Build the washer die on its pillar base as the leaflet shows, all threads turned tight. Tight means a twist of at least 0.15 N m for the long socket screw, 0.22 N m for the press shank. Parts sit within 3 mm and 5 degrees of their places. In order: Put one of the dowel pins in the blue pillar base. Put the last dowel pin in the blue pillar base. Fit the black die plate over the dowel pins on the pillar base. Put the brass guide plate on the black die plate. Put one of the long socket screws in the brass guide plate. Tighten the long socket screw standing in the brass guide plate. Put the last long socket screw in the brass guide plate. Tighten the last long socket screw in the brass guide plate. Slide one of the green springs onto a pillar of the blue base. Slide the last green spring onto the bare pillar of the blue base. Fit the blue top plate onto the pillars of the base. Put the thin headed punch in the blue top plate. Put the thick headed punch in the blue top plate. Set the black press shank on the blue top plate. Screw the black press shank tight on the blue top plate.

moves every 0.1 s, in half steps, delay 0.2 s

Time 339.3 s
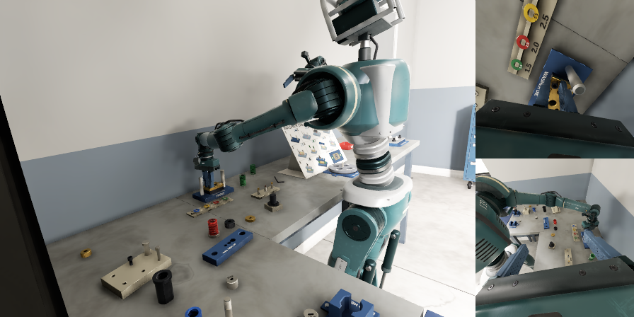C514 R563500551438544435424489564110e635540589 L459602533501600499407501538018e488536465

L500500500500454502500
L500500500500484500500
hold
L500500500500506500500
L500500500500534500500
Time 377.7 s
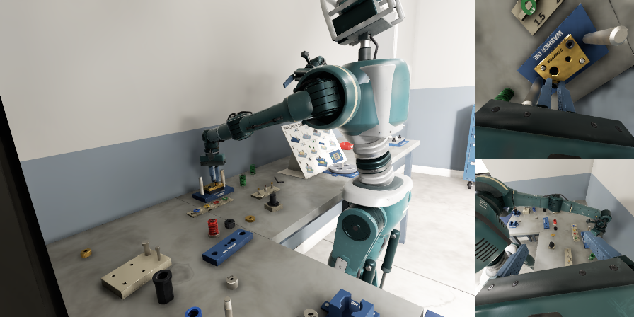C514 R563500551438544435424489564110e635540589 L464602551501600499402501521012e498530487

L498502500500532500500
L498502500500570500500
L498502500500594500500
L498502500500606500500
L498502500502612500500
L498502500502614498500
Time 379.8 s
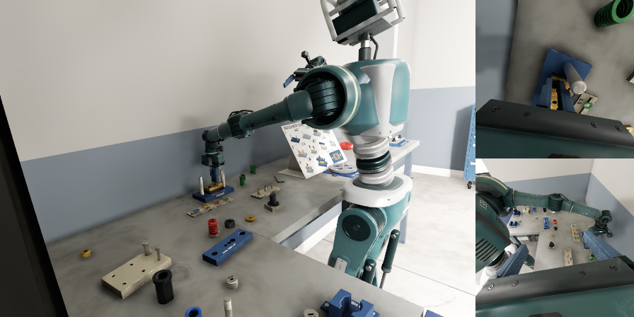C514 R563500551438544435424489564110e635540589 L464602551501600499563499422012e498529487

L500500500500612500500
L500500500500612500500
L500500500500612498500
L500500500500600498500
L498500500500580500500
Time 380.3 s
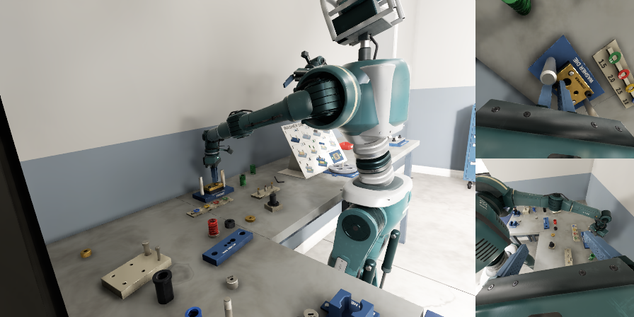C514 R563500551438544435424489564110e635540589 L464602551501600499460499409012e498529487

L500500500502546500500
hold
L500500500500502500500
hold
hold
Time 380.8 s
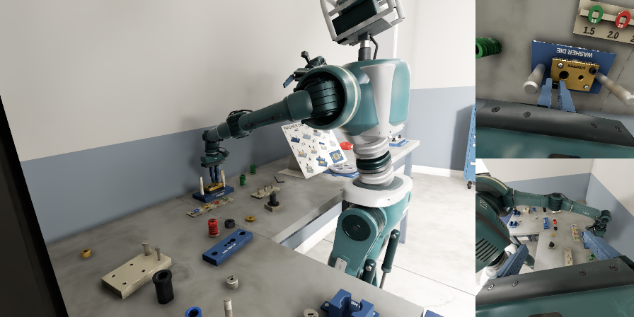C514 R563500551438544435424489564110e635540589 L464602551500600499421500438012e498529487

L500500500500500498510
L500500500500500500506
L500500500500494500500
L500500500500466500500
L500500500500434500500
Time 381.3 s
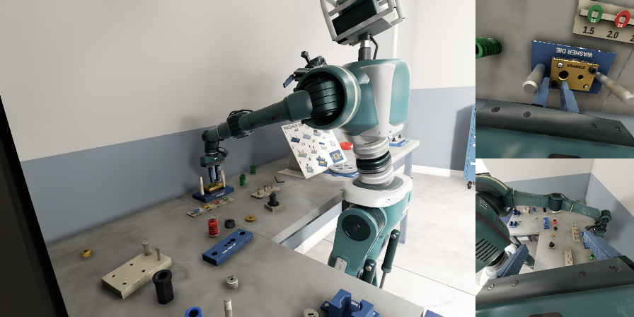C514 R563500551438544435424489564110e635540589 L464602551501600499422500438018e498529487

L500500500500410500500
L500500500498394502500
L500500500498388502500
L500500500500388502500
L500500500500386500500
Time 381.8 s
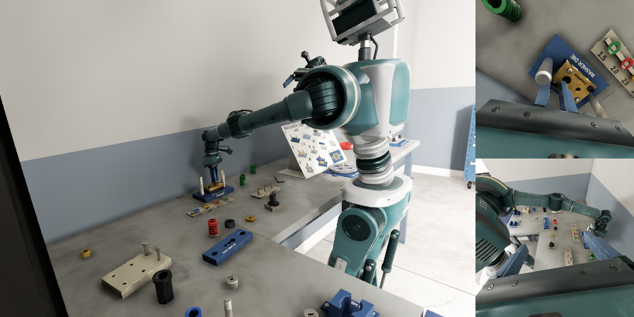C514 R563500551438544435424489564110e635540589 L464602551501600499486499401018e498529487

L500500500500388500500
L500500500500388502500
L500500500500386502500
L500500500500386500500
L500500500500386500500
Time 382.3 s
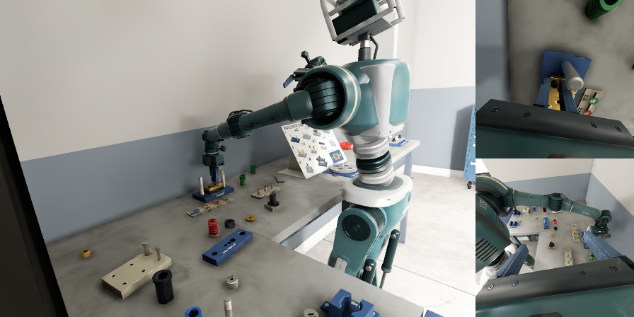C514 R563500551438544435424489564110e635540589 L464602551500600499581499441018e498529487

L500500500500386502500
L500500500500388502500
L500500500500388500500
L500500500500388500500
L500500500500386500500
